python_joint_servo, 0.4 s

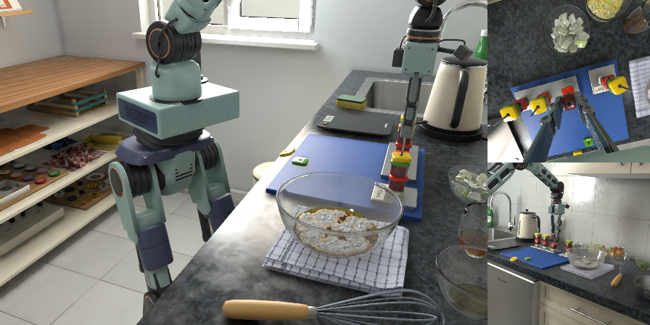R joints -12 41 20 76 -15 65 9, 566 240 135, 0 0 -100, 42 -91 0, 28. Torso joints 418. Base. Camera 966 -628 442, -67 62 -41, 68 73 0
arm.servo_j([-0.208, 0.722, 0.348, 1.324, -0.253, 1.137, 0.149])
arm.gripper.move(0.028)
torso.move(0.418)
base.move(0.000, 0.000, 0.000)

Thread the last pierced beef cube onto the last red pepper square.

arm.servo_j([-0.194, 0.770, 0.366, 1.368, -0.291, 1.054, 0.177])
arm.gripper.move(0.025)
